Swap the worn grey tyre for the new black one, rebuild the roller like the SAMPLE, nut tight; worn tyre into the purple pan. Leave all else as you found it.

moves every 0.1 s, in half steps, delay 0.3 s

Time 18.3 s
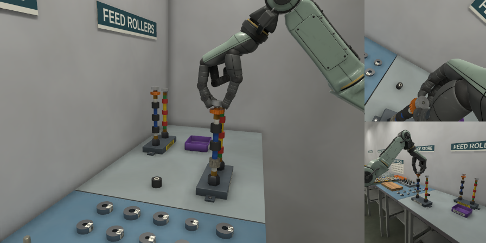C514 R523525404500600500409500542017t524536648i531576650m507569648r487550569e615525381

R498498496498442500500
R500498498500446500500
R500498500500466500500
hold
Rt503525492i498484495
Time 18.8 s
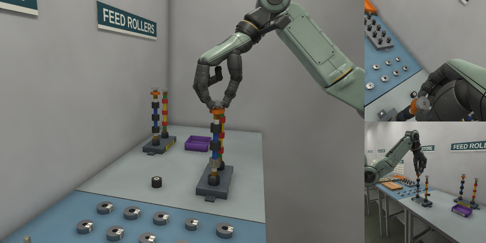C514 R523525403500600500401500490018t517537648i531575650m507571649r486552568e613523388

Rt503519495i498487496m501493497r500500499
hold
Rt503519494
R498498500t501510497i499493498m500496498
R492498505500502500500t499500500i501500500m499500500r500500501
R483498511i500501500
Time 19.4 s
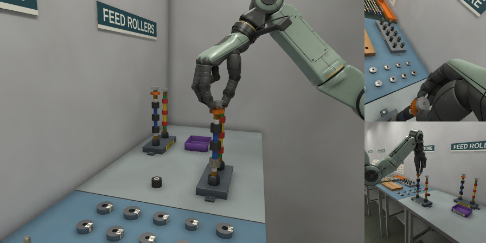C514 R522525403500600500403500475019t517536648i531575650m508572649r486552567e612522390

R473500512500504500500t499501499m500502500
R467502508500506500500t500502499i500502500
R462500502500506500500t501503499i500502500m500502500
R464500492500506502500t502500499i500505500m500505500
R471500480500508502500t504499500i500506500m500509501r500498505
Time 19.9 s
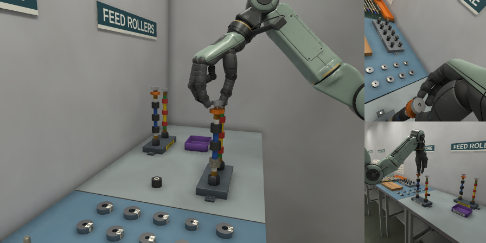C514 R519525405500600500403500477024t516531649i531575650m507572649r486552568e609521391

R484500471500508500500t507499500r500499506
R498500464500506500500t510500501i499502500r500499506
R514502465500506500500t513498501r501499506
R532502476500508500500t513493502r501498505
R539504492500508500500t509489502r500498504
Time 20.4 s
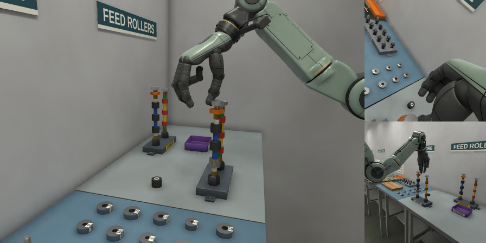C514 R511525403500600500401500483032t511530647i532582650m508581650r486550572e605519390

R538504508500508500500t503488502r500499502
R527504522500508500500t498491502
R514502529500508500500t496495501
R502500528500506498500t495498501
R490500527500506498500t494501500
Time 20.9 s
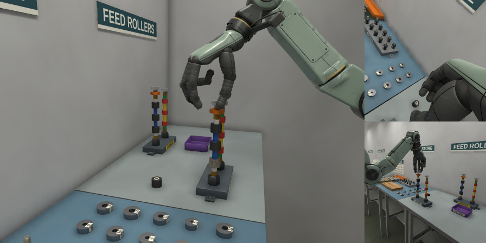C514 R518525399500600500401500489035t527529648i530582650m508582650r487548579e610522387

R478500523500506500500t494504499
R471500514500506500500t496507499
R468500500500506500500t497510499
R467500486500506500500t500511499
R476500472502508502500t504512499
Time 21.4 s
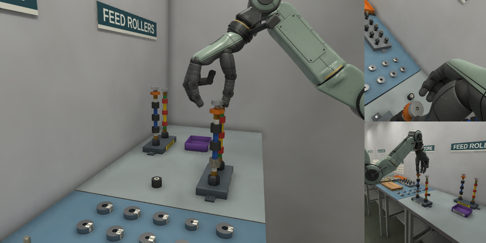C514 R518525406500600500400500495044t521519650i530582650m508582650r487548579e610522389

R490500461502508502500t507510499
R509500460500506500500t510505500
R526502472500506500500t510498501
R535504488500508500500t507492502
R536504502500508500500t503489502
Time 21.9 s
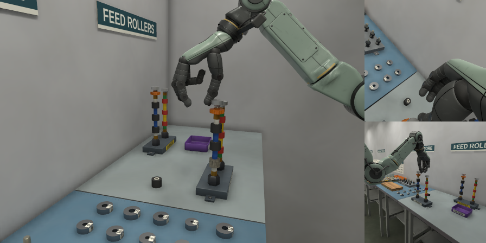C514 R511524403500600500400500502027t513536647i530582650m508582650r487548579e606520387

R531504514500506500500t498486502
R524502526500506498500t495487502
R512502533500506498500t491489501
R496502536500506500500t490494500
R482502529500506500500t491500500
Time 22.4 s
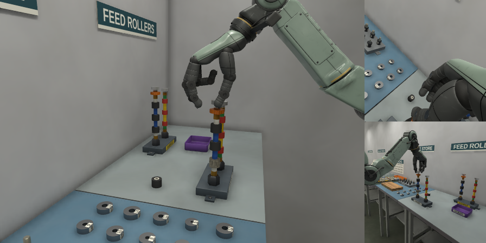C514 R518524400499600500400499508029t529535648i530582650m508582650r487548579e612523385

R473500518500506500500t493505500
R470500504500506500500t497507499
R469498490500506500500t500509499
R475500478500506500500t504509499
R486500467500508502500t508509500
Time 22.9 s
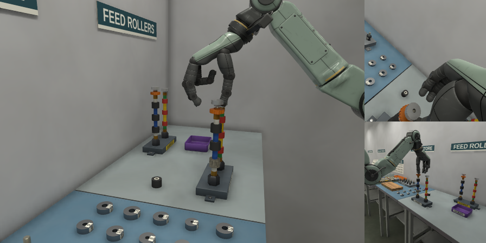C514 R516525408500600500401500514043t516520649i530582650m508582650r487548579e610522387

R502500464500508500500t509505501
R520502467500506500500t511499501
R533502480500506500500t509493502
R538504494500508500500t505489502
R533504510500508500500t500486503
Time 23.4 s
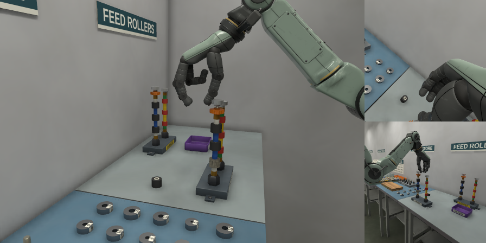C514 R511524404500600500402500520026t514537647i530582650m508582650r487548579e607521385

R527504522500506498500t496487502
R516502529500506498500t492491501
R504502534500506500500t490496500
R490500531500506500500t490501499
R476500525502506500500t492505499
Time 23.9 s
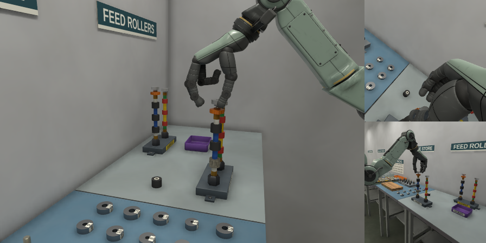C514 R519524402500600500404500526036t529527649i530582650m508582650r487548579e612523384

R469500512502506500500t496508499
R468500498500506500500t500510499
R471498484500508500500t504511499
R482500469500508500500t508510500
R498500464500506502500t509505500
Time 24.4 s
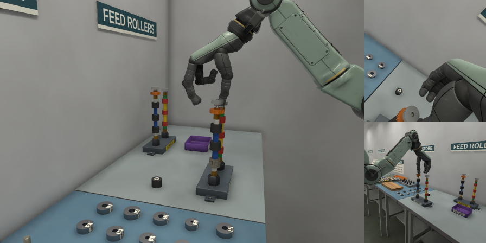C514 R515525409500600500406500533042t512521649i530582650m508582650r487548579e608521386

R514500467500506502500t510499501
R528502476502508500500t508494502
R535504488500508498500t504490503
R536504502500506498500t500487503
R533502518500506500500t496487502
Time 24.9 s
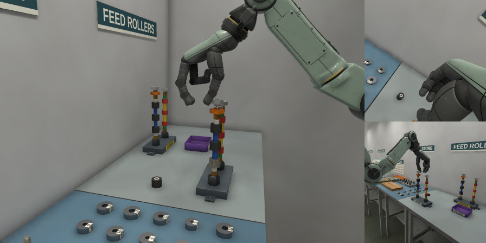C514 R512524404499600500407500538024t519540646i530582650m508582650r487548579e607521383

R522502528500506500500t492489501
R508502535500506500500t490494500
R494500536500506500500t490501499
R482500529500506500500t492506499
R473500516502506500500t496509499
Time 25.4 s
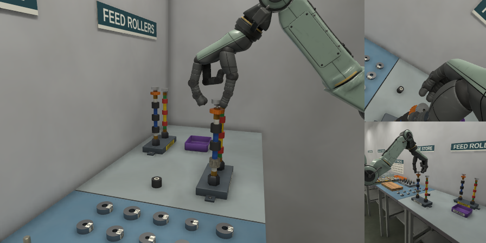C514 R520524405500600500410500544042t525522650i530582650m508582650r487548579e612524383

R468500504502508500500t500510499
R469500488500508500500t504510499
R478500472500506500500t507509500
R492500463500506500500t511505501
R510502465500508500500t509497501
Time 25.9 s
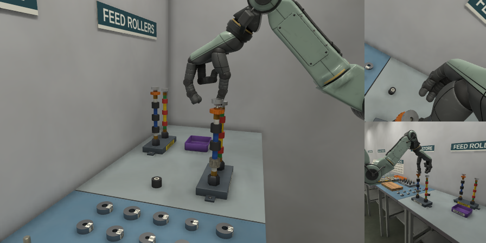C514 R514524411500600500414500550038t510526648i530582650m508582650r487548579e607521384

R526504472500508500500t506492502
R535504484500506500500t502489502
R534502498500506500500t498489502
R529502510500506500500t496492501
R519502513t494496500
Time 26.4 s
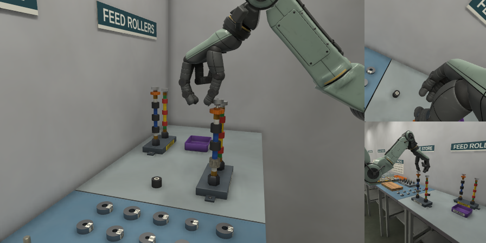C514 R514524403500600500416500555025t525538647i530582650m508582650r487548579e607522381

Rt494500500
Rt495503499
Rt497504499
Rt498505499
Rt500506499
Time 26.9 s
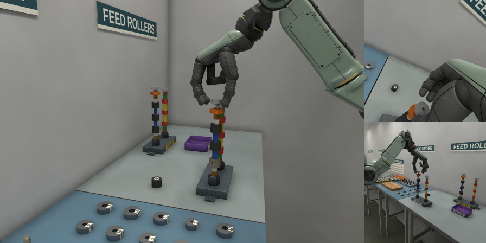C514 R520524404499600500419500558040t520523649i530582650m508582650r487548579e612523380

Rt501507499
Rt501504500m500499500
R506498496t502502500i500496500m500496500
R515496491i500495500m500495500
R513498491500498498500i500495500m500495500
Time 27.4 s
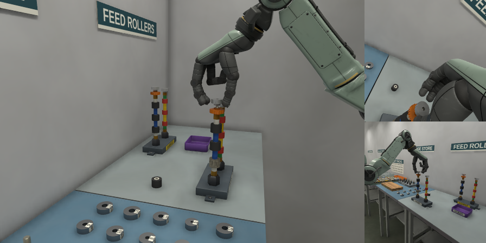C514 R520524404500600500418500558039t517525649i530582650m508582650r487548579e612523380

R506500494i500495500m500495500
R502500498500494500500i500495500m500495500
R500500500500488500500t500501500i500499500m500499500
R500500500500466500500t501506499i500498499m500498499
R502500500500436500500t501511498i499496498m500496498r500500497
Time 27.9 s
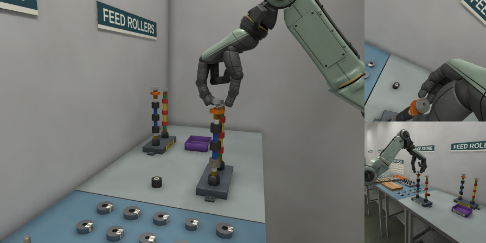C514 R523524403500600500418500557031t519526649i531577650m508576650r487548579e613524380

R502500500500418500500t501515497i499494498m500494497r500500496
R502498500498414500500i499494498m500494497
R502498500498414500500t500511497i499492498m500492497r500500497
R500498500498410500500r500500497
R502496500498422500500r500500497
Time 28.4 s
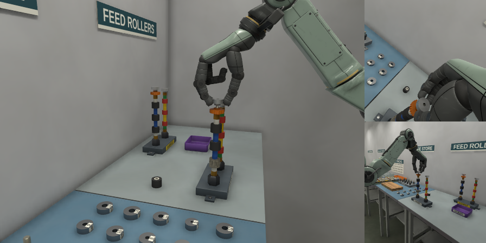C514 R522524403501600501401500516021t520534648i530574649m508574649r487548577e614524385

R502490502498458500500t501511498r500501497
R502482500498492500500r500501497
R502474500500512500500
R502470500500518500500r500501497
R500470500
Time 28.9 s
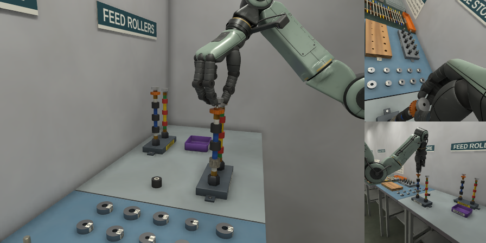C514 R522523403500600500413500450020t520534648i531574650m508573649r487549572e607519394

R498474500
Rm500495498r500502499
hold
hold
hold
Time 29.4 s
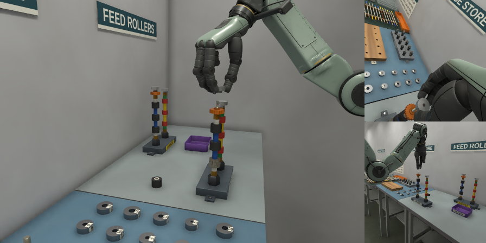C514 R523515403500600500410500457020t520533648i531573649m508572649r487550568e604518395

R489500483500508500500
R476500462500516500500
R462500441500524500500
R451500425500532500500
R445502418502536500500
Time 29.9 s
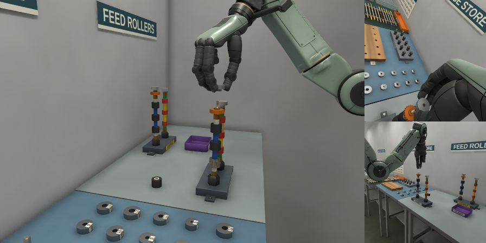C514 R522515402500600500408500460020t520533648i531573649m508573649r487552567e604518394

R445508422502538502500
R452524439500540502500
R461542457500542502500
R471564484500542502500
R480580507500542502500
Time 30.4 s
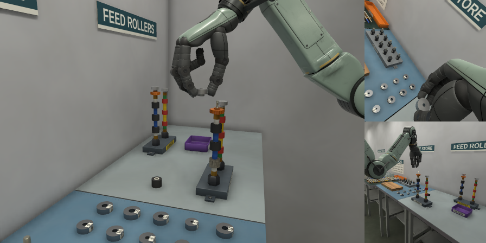C514 R509516382501600500401501489020t520533648i531573649m508573649r487552567e599517381

R488592525502540502500
R494594536502538502500
R496594538500536502500
R496594538500536502500
R498596538502536500500
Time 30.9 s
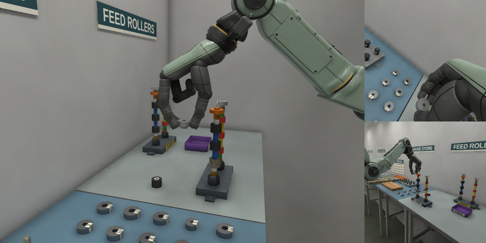C514 R501534379501600500404501528020t520533648i531573649m508573649r487552567e605521374

R498594538502536500500
R498594538502536500500
R498592538502534500500
R498582528502526502500
R499568518500516502500
